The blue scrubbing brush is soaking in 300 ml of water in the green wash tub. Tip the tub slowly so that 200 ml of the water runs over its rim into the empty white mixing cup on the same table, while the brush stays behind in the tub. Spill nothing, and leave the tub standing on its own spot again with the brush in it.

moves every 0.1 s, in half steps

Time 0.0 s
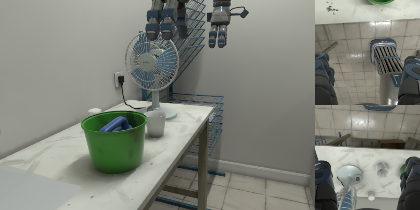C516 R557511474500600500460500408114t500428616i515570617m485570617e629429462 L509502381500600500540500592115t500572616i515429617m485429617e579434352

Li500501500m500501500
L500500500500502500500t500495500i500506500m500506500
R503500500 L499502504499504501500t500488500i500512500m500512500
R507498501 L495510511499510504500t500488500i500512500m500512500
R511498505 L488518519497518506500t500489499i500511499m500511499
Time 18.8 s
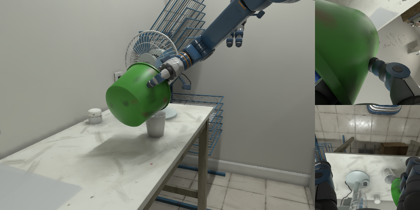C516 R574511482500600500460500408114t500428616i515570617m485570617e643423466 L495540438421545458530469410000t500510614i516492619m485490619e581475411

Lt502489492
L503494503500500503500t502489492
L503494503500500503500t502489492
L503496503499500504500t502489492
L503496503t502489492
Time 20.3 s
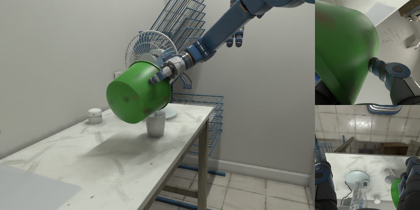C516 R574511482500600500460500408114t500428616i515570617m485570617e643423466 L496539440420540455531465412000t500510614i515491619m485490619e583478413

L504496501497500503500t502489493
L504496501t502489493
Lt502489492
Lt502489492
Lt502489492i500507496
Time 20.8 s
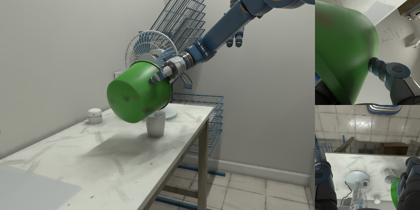C516 R574511482500600500460500408114t500428616i515570617m485570617e643423466 L497538440420539455531463412000t500510614i515491619m485490619e583478413

Lt502490493m494523482
L501498499t502490493
L500500497503500500500t502490493
L496502493507500498500t502490493
L494506489510500495500t502490493
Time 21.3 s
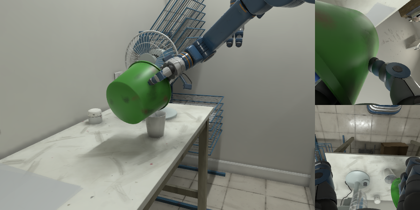C516 R574511482500600500460500408114t500428616i515570617m485570617e643423466 L496539439420541456531465411000t500510614i515491619m485491619e583477413

L491510483517500491500t502490493
L487512479522500488500t502490493
L484516474525500485500t502490493
L484518474526500484500t502490493
L484518474526500484500t502490493
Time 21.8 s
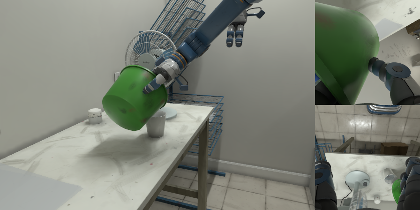C516 R574511482500600500460500408114t500428616i515570617m485570617e643423466 L492544433427560466527480406000t500511614i515491619m485491619e577471405

L485516475526500484500t502489493
L485508469525500485500t502490493m494522483
L485498466522500488500t502490493
L488494469518500490500t502490493
L492494479514500491500t502490493
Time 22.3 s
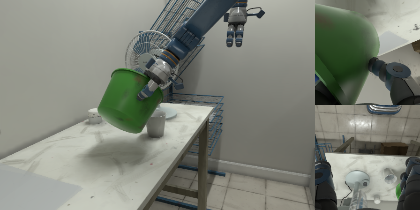C516 R574511482500600500460500408114t500428616i515570617m485570617e643423466 L487546425436574479526495404000t500511614i515491619m485491619e571464393

L495494487t502489493e488492472
L498496493504500498500t502489493e490498485
Lt502489493
Lt502489493
Lt502489493
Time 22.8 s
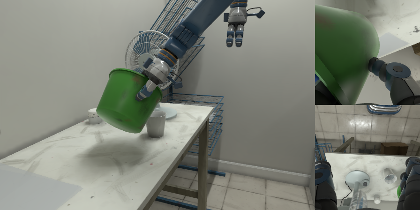C516 R574511482500600500460500408114t500428616i515570617m485570617e643423466 L487546424438576481526496403000t500511614i515491619m485492619e569464389

Lt502489493
Lt502489493
Lt502489493
Lt502489493
Lt502490493
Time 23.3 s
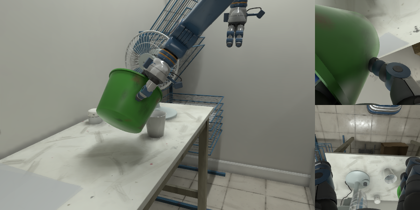C516 R574511482500600500460500408114t500428616i515570617m485570617e643423466 L487546424438576481526496403000t500511614i515491619m485492619e569464389

Lt502490493
Lt502490493m495521483
Lt502490493
Lt502490494
Lt502490494
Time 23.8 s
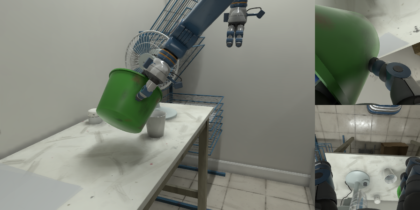C516 R574511482500600500460500408114t500428616i515570617m485570617e643423466 L487546424438576481526496403000t500511614i515491619m485492619e569464389

Lt502490494
L501498499504500501500t502489494
L501498499507500501500t502489493
L501500496508498500500t502490493
L501502493511496500500t502490493i500508495
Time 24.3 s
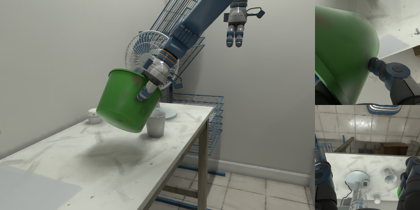C516 R574511482500600500460500408114t500428616i515570617m485570617e643423466 L487546423438577483527500404000t500511614i515491619m485492619e568463388

L501504490516494498500t502490493
L500506489520492497500t502490493
L500510486524490495500t502490494i500508496
L501514484528488493500t502490494
L502514486531488493500t502490494
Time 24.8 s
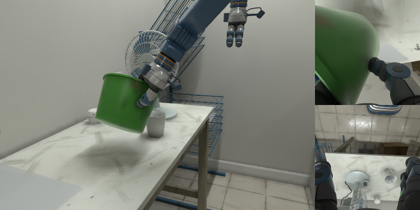C516 R574511482500600500460500408114t500428616i515570617m485570617e643423466 L487550419444582494536518408000t500511614i515491619m485492618e566462382

L502516486531486493500t502490493
L504518484529484492500t502490493i500509495
L502518486529482492500t502490493
L504518487529482492500t502490494
L504520487528482491500t502490494
